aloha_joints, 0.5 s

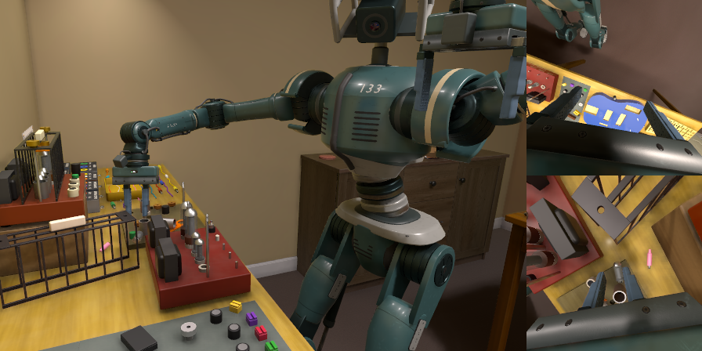R joints 71 59 -78 83 -90 75 -41, 521 -344 89, 10 21 -97, 89 -46 -1, 31. L joints 23 126 11 122 -41 99 -148, 252 332 409, 0 0 -100, 0 100 0, 110. Torso joints 415. Base. Camera 767 612 437, -54 -80 -25, -83 56 2
[0.401, 2.204, 0.192, 2.130, -0.724, 1.725, -2.582, 1.00, 1.238, 1.033, -1.354, 1.442, -1.568, 1.304, -0.722, 0.28, 0.415, 0.000, 0.000, 0.000]

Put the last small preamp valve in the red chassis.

[0.400, 2.205, 0.192, 2.130, -0.724, 1.725, -2.582, 1.00, 1.154, 1.009, -1.367, 1.375, -1.582, 1.199, -0.771, 0.28, 0.415, 0.000, 0.000, 0.000]
